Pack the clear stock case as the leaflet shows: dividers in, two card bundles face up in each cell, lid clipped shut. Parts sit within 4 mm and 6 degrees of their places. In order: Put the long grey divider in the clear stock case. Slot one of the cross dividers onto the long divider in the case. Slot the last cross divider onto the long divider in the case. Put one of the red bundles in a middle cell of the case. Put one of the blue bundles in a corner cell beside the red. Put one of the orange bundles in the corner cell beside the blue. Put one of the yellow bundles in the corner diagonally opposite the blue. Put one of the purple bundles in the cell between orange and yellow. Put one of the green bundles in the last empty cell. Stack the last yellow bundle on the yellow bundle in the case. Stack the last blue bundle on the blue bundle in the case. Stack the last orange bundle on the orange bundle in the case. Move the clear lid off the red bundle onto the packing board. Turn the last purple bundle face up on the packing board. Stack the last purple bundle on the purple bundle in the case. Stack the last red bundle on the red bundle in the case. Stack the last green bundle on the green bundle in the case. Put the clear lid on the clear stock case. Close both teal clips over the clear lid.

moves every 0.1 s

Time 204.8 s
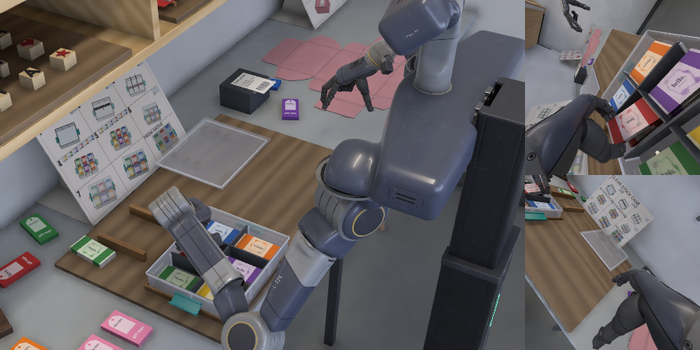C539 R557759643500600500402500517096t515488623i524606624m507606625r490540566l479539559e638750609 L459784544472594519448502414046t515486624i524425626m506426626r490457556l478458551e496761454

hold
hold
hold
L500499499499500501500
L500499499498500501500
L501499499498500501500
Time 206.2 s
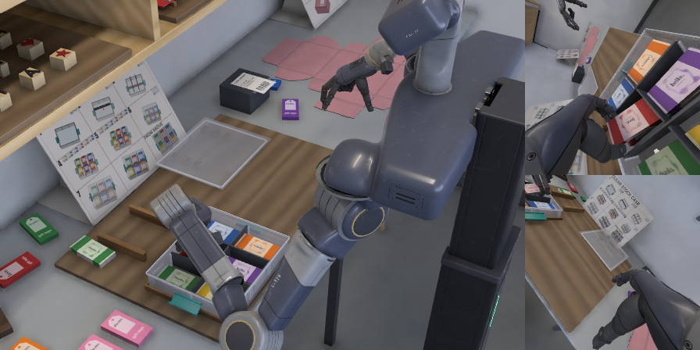C539 R557759643500600500402500517096t515488623i524606624m507606625r490540566l479539559e638750609 L459784544470594517448499414048t515488625i524425626m506425626r490457556l478458551e496760454

Lt500503500i500496500m500496500
Lt500505500i500493500m500492500r500501502l500501501
Lt500502500m500494500r500503503l501502505
Lr500502506l500501503
L500498499500499500500t500502500i500495500m500496500r500501504l501502505
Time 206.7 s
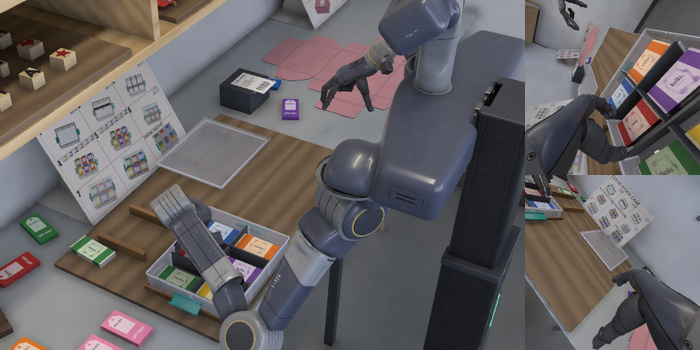C539 R557759643500600500402500517096t515488623i524606624m507606625r490540566l479539559e638750609 L459784544470594517448499414059t515491625i524418626m506417626r490460559l478460554e496760454

L497492500500497499500t500510500i500485500m500488500l501501504
L493486500501494498500t500518499i500475497m500480499r500500502
L485488500501489497500t500518498i500482498m500481499r500500502l500500502
L479493501501484496500i500493499r500500502l500500502
L477498501501482496500i500499500m500495500r500500502
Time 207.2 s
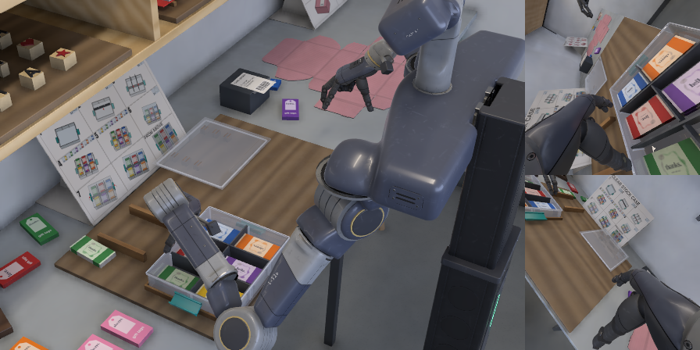C539 R557759643500600500402500517096t515488623i524606624m507606625r490540566l479539559e638750609 L453779545473595513463502407096t515510623i524394624m506395625r490459563l478461559e493758455

L476501501501482496500r500500502
L476502501501482496500r500500502
L476502501501482496500
L476502500501482496500
L476503501501482496500e493496504
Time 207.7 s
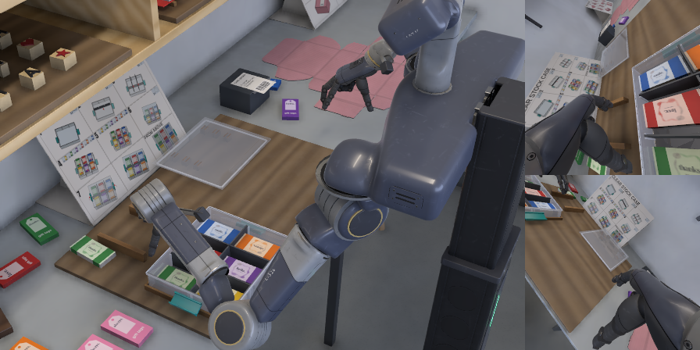C539 R557759643500600500402500517096t515488623i524606624m507606625r490540566l479539559e638750609 L439781545478597506498505400096t515512623i524394624m506393625r490460566l479461560e490758459

L476503501501482497500
L476502500501482497500
L476502500502482496500
L477503501502482496500
L477503501501482496500
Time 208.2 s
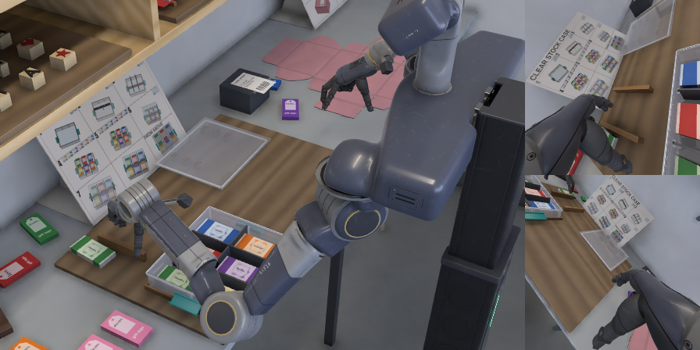C539 R557759643500600500402500517096t515488623i524606624m507606625r490540566l479539559e638750609 L426783546485599501532506406096t515512623i524394624m506393625r490460566l479461560e486756463

L476502501501482496500
L475502500501482496500
L476503500501483496500
L476502500501482497500
L476503501501482497500
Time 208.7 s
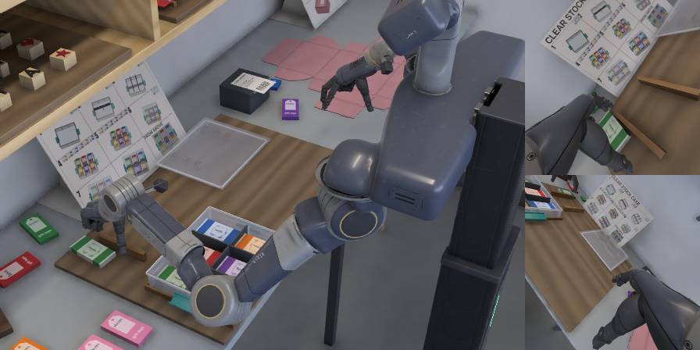C539 R557759643500600500402500517096t515488623i524606624m507606625r490540566l479539559e638750609 L413784547493600499563504422096t515512623i524394624m506393625r490460566l479461560e481752469

L477506501501483496500
L478509500501483496500e490489514
L483511500501487498500
L490513499500492499500
L496509499
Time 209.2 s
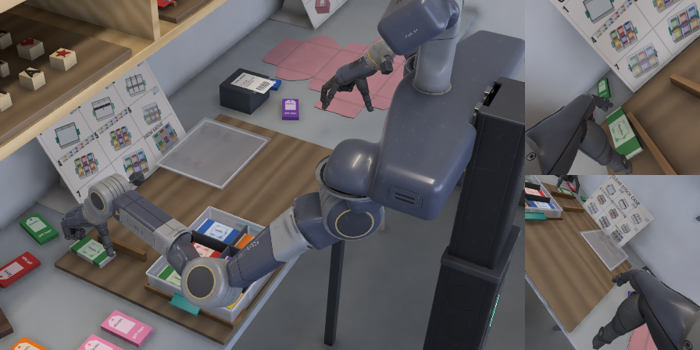C539 R557759643500600500402500517096t515488623i524606624m507606625r490540566l479539559e638750609 L402790547500600500581500441096t515512623i524394624m506393625r490460566l479461560e478748476

L499502499500499500500
hold
L501499499
hold
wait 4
L500506500
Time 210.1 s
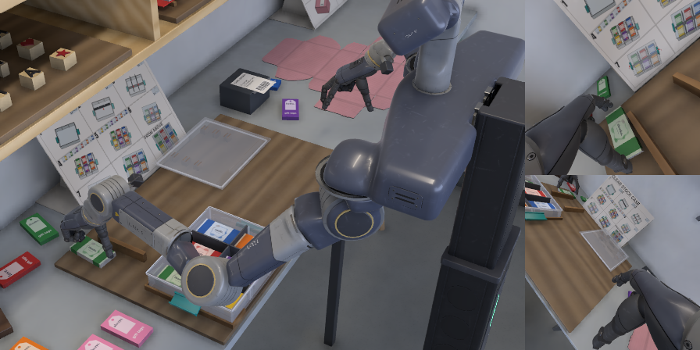C539 R557759643500600500402500517096t515488623i524606624m507606625r490540566l479539559e638750609 L402791547500600499581500442096t515512623i524394624m506393625r490460566l479461560e478748477

L500512501
L501511500
L501505500
L501502499
hold
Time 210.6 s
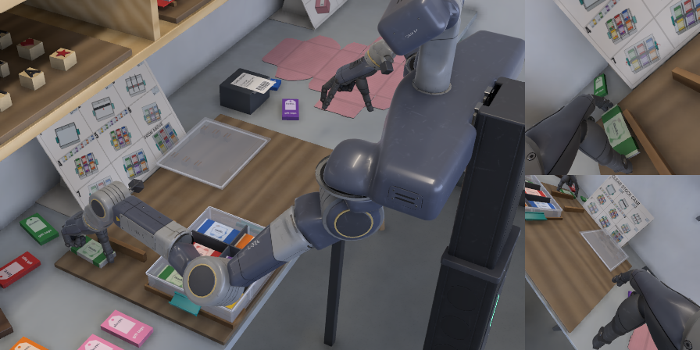C539 R557759643500600500402500517096t515488623i524606624m507606625r490540566l479539559e638750609 L402795548500600499581500442096t515512623i524394624m506393625r490460566l479461560e478749478

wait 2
L501500500t500489501i500509501m500505500
L501501500
Lt500493501i500506501m500505500
L500500499t500494501m500502500
Lt500490502i499509503m500505501r500500499l500500499
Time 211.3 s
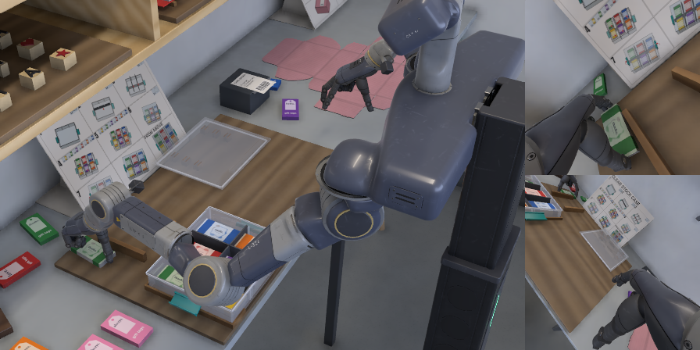C539 R557759643500600500402500517096t515488623i524606624m507606625r490540566l479539559e638750609 L402796548500600499581500442096t515508623i524397624m507396625r490460566l479461560e479750478

Lt500485502i499511502m500507501r500500497l501500497
Lt500483502i499511502
Lr500500497
Lt500487502i500507502m500505501l500500499
Lt500496501i500503501m500502500r500500501l500500501
Lt500502500i500500501m500499500
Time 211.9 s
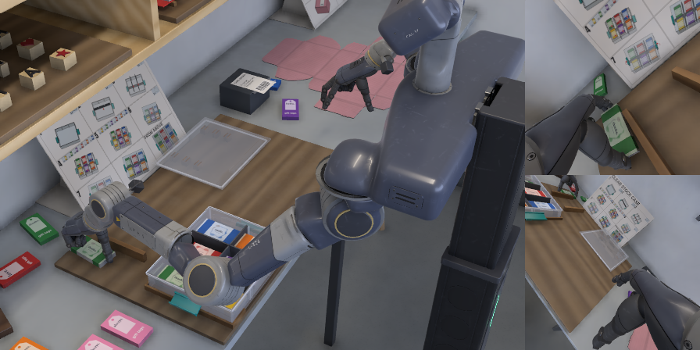C539 R557759643500600500402500517096t515488623i524606624m507606625r490540566l479539559e638750609 L402795548500600499581499442096t515508624i524396624m507396625r490460563l479461557e478749478

Lt500503500i500499500m500498500
Lt500503500i500498500m500497500
Lt500503499i500497499m500498500
Lt500503499i500497499r500500501l500500501
Lt500501500i499500500r500500502
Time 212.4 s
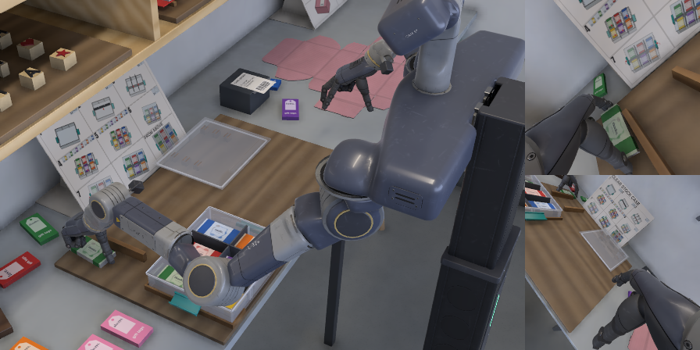C539 R557759643500600500402500517096t515488623i524606624m507606625r490540566l479539559e638750609 L402796548500600499581500442096t515513623i524394624m507394625r490460564l479461558e479750478

Ll500500501
hold
hold
L501494499t500499500i500501500
L501489499
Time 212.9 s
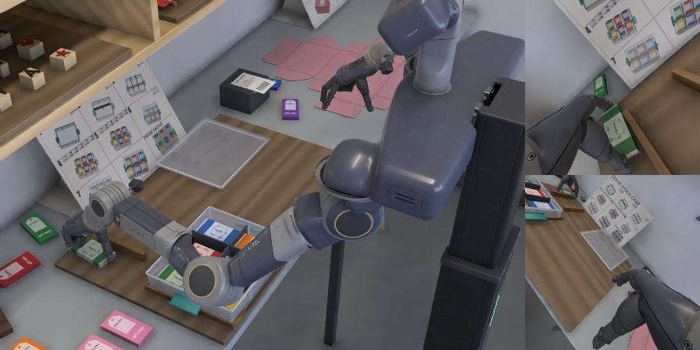C539 R557759643500600500402500517096t515488623i524606624m507606625r490540566l479539559e638750609 L402794548500600500581500442096t515512623i523396625m507394625r490460566l479461559e478749478

L501488499
L501489499
L500493499
L500497499
hold
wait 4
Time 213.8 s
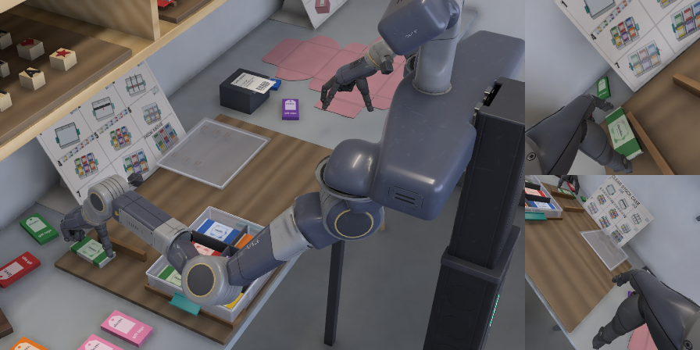C539 R557759643500600500402500517096t515488623i524606624m507606625r490540566l479539559e638750609 L402791548500600499581500442096t515512623i523398626m507394625r490460566l479461559e478748477

hold
hold
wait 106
Li500498499m499504500
Li497498499m498524497
Li494498499m498551480
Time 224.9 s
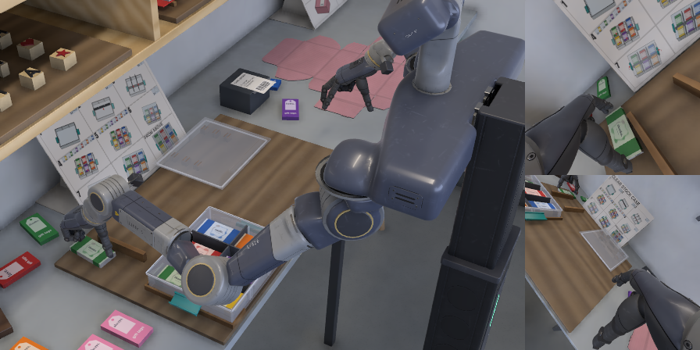C539 R557759643500600500402500517096t515488623i524606624m507606625r490540566l479539559e638750609 L402791548500600499581500442094t515512623i521398625m505409624r490460566l479461559e478748477

Li493497498m500555456
Lm502535456
Lm501513473
hold
Lm500501495
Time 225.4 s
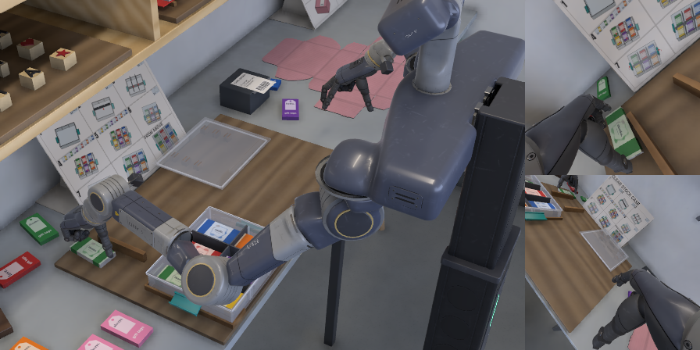C539 R557759643500600500402500517096t515488623i524606624m507606625r490540566l479539559e638750609 L402791548500600500581500442070t515512623i515399625m506456578r490460566l479461559e478748477

hold
Lt500502500i500493498m500500499r500500501
Lt500509497i501487495m499494516r499500508l500501503
Lt499516492i503480490m498466537r498487533l501500519
Lt502520487i505476485m498436536r496448548l496473543
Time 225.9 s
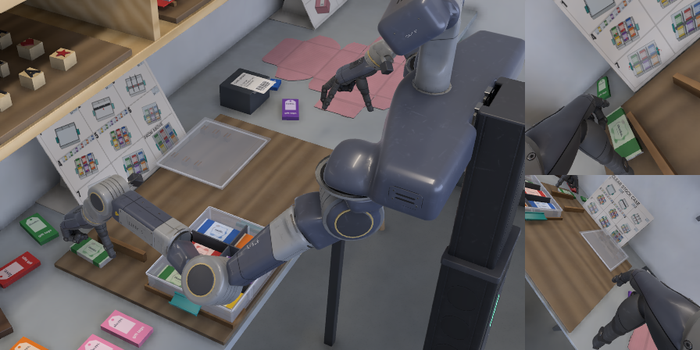C539 R557759643500600500402500517096t515488623i524606624m507606625r490540566l479539559e638750609 L402791548500600499581500442096t515524618i517385620m505440603r489456588l480463571e478748477

Lt501515487i504483487m499424516r498414530l490432535
Lt502509491i503489490m500447499r500428508l490420508
Lt500504495r501461492l493443486
Lt499502498i501498497m500490496r500485492l500477484
Lt498499501i500503502m500498501r500497500l502496496
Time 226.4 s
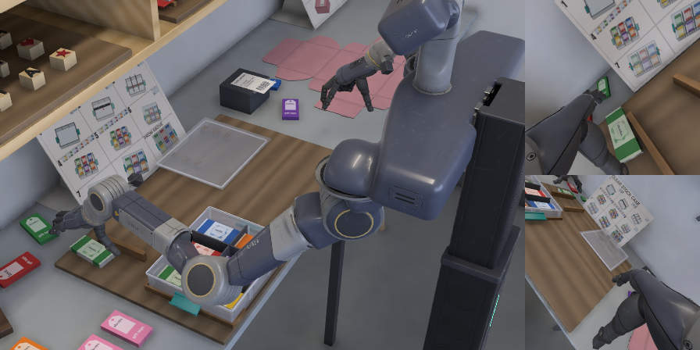C539 R557759643500600500402500517096t515488623i524606624m507606625r490540566l479539559e638750609 L402791548500600500581500442096t516536607i521371608m504372610r488372607l469380589e478748477

L501502500t499495505i500507506m500503504r500502503l503502502
L502506502i500507505r500504504l501501501
L502508502500501500500t500494505i500507505m500506504r500505504l501502502
L502508501i500507505m500505504r500505504l501503503
L501507499t500497502i500505504m500505504r500505504l501501502
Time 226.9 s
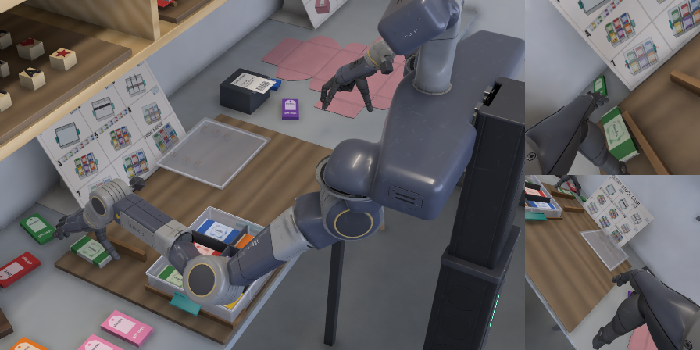C539 R557759643500600500402500517096t515488623i524606624m507606625r490540566l479539559e638750609 L402794549500600499581500441096t515529613i521381616m504379616r488379613l471383592e478749478

L501506499t500497502i500505504m500505504r500505504l501502503
Lt500497502i500506504m500505504r500506504l500504504
Lt500496502i500507504m500505503r500506504l500505504
L500499499t500496502i500507504m500506503r500506503l500505504
Lt500496502i500507503m500506503r500506503l500505504
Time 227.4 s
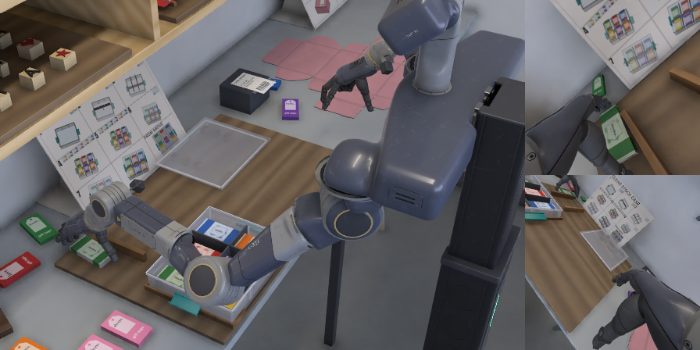C539 R557759643500600500402500517096t515488623i524606624m507606625r490540566l479539559e638750609 L402796548500600499581500441096t515523616i521390622m504387622r488387618l472389597e479750478

Lt500496503i500506503m500505503r500505503l500505504
Lt500496503i500505503m500504503r500504503l500505503
Lt500496502m500505502r500505502l500507504
Lt500494503i500503501m500505501r500506501
Lt500494503i500507501m500505501r500506500l500502501
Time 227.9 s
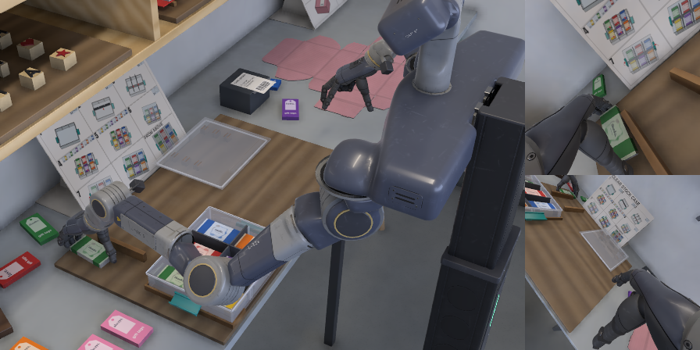C539 R557759643500600500402500517096t515488623i524606624m507606625r490540566l479539559e638750609 L402796549500600499581500441096t515517621i521397625m504395625r488396622l472397603e479750478

Li500508501m500506501r500504500
Lt500496502i500506500m500505500r500504500
Lt500499500i500499500m500504500r499505500
Lm500504500l500496498
L501500499m500505500r500505500
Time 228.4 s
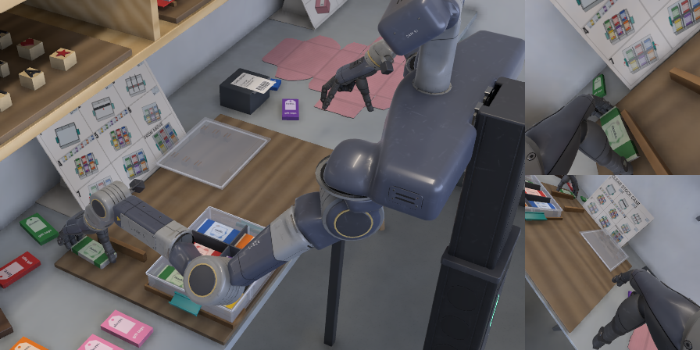C539 R557759643500600500402500517096t515488623i524606624m507606625r490540566l479539559e638750609 L402796548500600499581499441096t515515622i521401625m504402626r487402622l472395602e479750478

Lr500499500
Lt499496501i500501500m500499499r501500500
Lt499492503i500504501m500499500r500501500
Lt499488503i500506501m500502500l500501500
Lt500488503
Lt500488503i500506501m500504500
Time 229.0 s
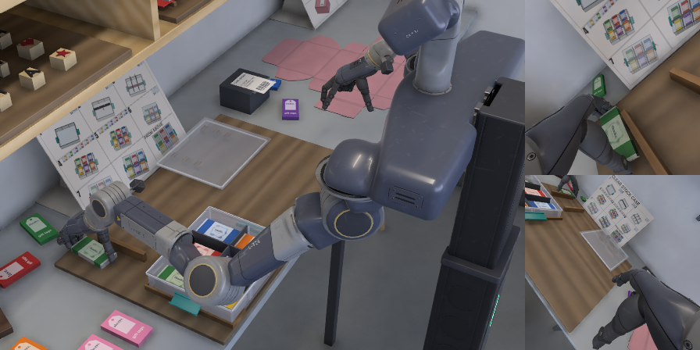C539 R557759643500600500402500517096t515488623i524606624m507606625r490540566l479539559e638750609 L402796548500600499581499441096t515513622i521402626m504402625r487402621l472395601e479750478

Lr500503500l500499500
hold
hold
L500492499l500502501
L500480498
